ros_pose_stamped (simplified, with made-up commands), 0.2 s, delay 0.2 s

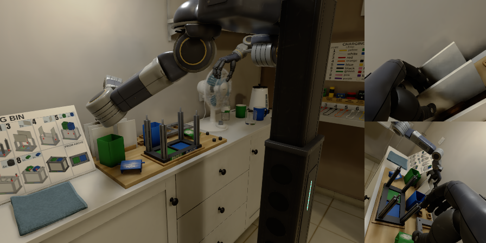R 340 -286 355, 10 29 -95, 30 90 31, 42, tips 15 18 124, 21 75 125, 4 75 125, -12 76 122, -28 78 110. L 655 198 147, 0 0 -100, -100 1 0, 21, tips 15 -29 124, 23 -65 125, 6 -65 125, -10 -40 66, -21 -39 59. Base. Camera -317 658 449, 69 -67 -27, -70 -71 -2
right_pose: {position: {x: 0.3404, y: -0.2858, z: 0.3548}, orientation: {x: 0.157, y: 0.975, z: 0.155, w: 0.025}}
right_gripper: {position: 0.0423}
right_thumb: {thumb_x: 0.0148, thumb_y: 0.0182, thumb_z: 0.1244}
right_index: {index_x: 0.0211, index_y: 0.0754, index_z: 0.1254}
right_middle: {middle_x: 0.0040, middle_y: 0.0754, middle_z: 0.1254}
right_ring: {ring_x: -0.0124, ring_y: 0.0762, ring_z: 0.1215}
right_little: {little_x: -0.0276, little_y: 0.0779, little_z: 0.1096}
left_pose: {position: {x: 0.6552, y: 0.1978, z: 0.1471}, orientation: {x: 0.703, y: -0.711, z: -0.001, w: 0.001}}
left_gripper: {position: 0.0214}
left_thumb: {thumb_x: 0.0149, thumb_y: -0.0285, thumb_z: 0.1244}
left_index: {index_x: 0.0233, index_y: -0.0650, index_z: 0.1252}
left_middle: {middle_x: 0.0060, middle_y: -0.0649, middle_z: 0.1249}
left_ring: {ring_x: -0.0097, ring_y: -0.0400, ring_z: 0.0660}
left_little: {little_x: -0.0215, little_y: -0.0392, little_z: 0.0594}
base: {forward: 0.0000, left: 0.0000, turn_left: 0.000}

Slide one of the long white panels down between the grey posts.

right_pose: {position: {x: 0.3405, y: -0.2858, z: 0.3547}, orientation: {x: 0.157, y: 0.975, z: 0.155, w: 0.025}}
right_gripper: {position: 0.0424}
right_thumb: {thumb_x: 0.0145, thumb_y: 0.0180, thumb_z: 0.1245}
right_middle: {middle_x: 0.0040, middle_y: 0.0761, middle_z: 0.1255}
right_ring: {ring_x: -0.0125, ring_y: 0.0760, ring_z: 0.1215}
right_little: {little_x: -0.0275, little_y: 0.0778, little_z: 0.1096}
left_pose: {position: {x: 0.6557, y: 0.1980, z: 0.1465}, orientation: {x: 0.706, y: -0.708, z: -0.002, w: 0.001}}
left_gripper: {position: 0.0109}
left_thumb: {thumb_x: 0.0150, thumb_y: -0.0354, thumb_z: 0.1245}
left_index: {index_x: 0.0233, index_y: -0.0593, index_z: 0.1253}
left_middle: {middle_x: 0.0060, middle_y: -0.0597, middle_z: 0.1250}
left_ring: {ring_x: -0.0097, ring_y: -0.0400, ring_z: 0.0662}
left_little: {little_x: -0.0213, little_y: -0.0392, little_z: 0.0595}
base: {forward: 0.0001, left: -0.0001, turn_left: 0.000}
